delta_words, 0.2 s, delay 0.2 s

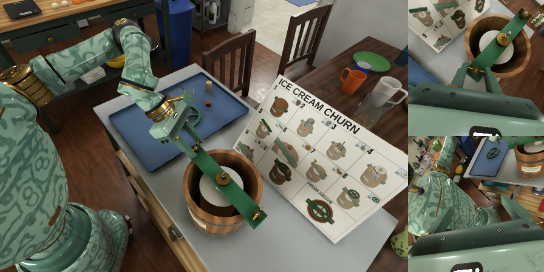R -250 339 28, -6 55 83, 91 37 -18, 110. L -6 489 351, 60 77 -22, -35 0 -94, 39. Base. Camera 686, 3 78 62, 100 -4 0

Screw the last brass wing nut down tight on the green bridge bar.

R right 0 L down 1 away 1 cw 17 close 39 B500500500
